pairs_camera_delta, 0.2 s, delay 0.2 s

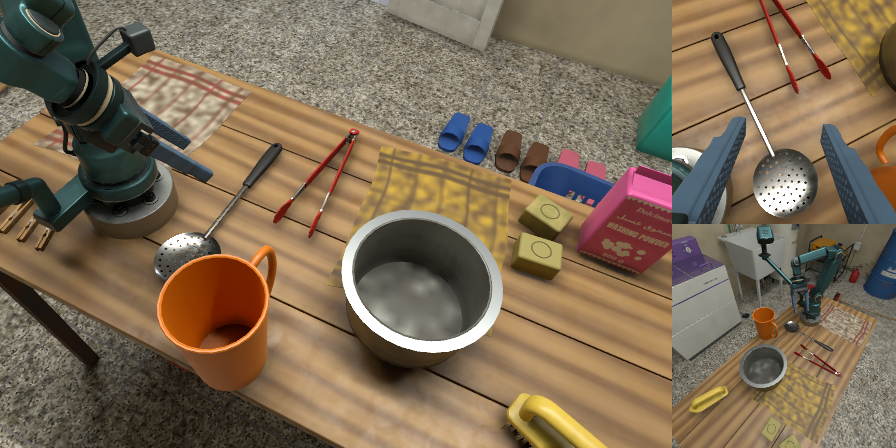R -194 -90 608, 42 27 87, 56 67 -48, 62. Camera 639, 7 -60 -80

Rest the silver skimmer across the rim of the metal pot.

position x=-5 y=+37 z=+83 rotation rx=+1.3 ry=-17.8 rz=-20.6
